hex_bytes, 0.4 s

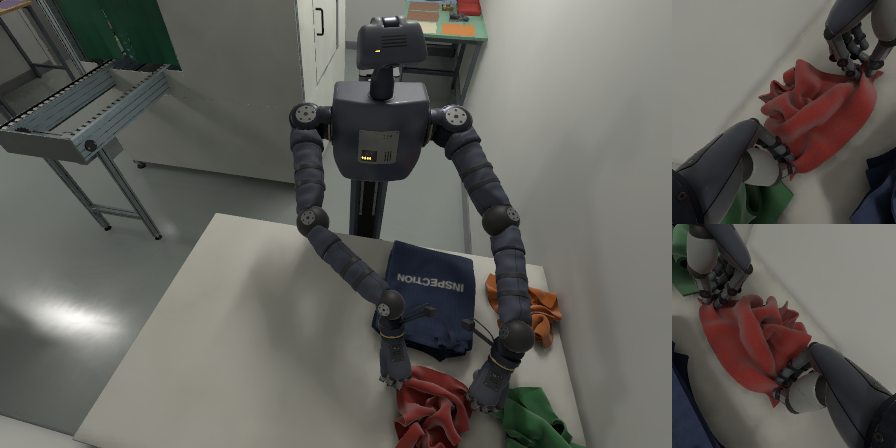R 160 925 265, 1 100 -6, 13 -6 -99, 3, tips 17 37 125, 22 54 126, 4 56 126, -13 47 122, -28 49 109. L 344 928 216, 0 100 0, 54 0 84, 0, tips 16 -38 125, 22 -52 126, 7 -50 126, -12 -47 122, -27 -49 109. Base. Camera 1767, -1 75 66, 100 1 0

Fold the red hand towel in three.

7FF803745800800800FFF8008008008008008008008008008008008008008008008007F7747800800800FFF800800800800800800800800800800800800800800800800800800
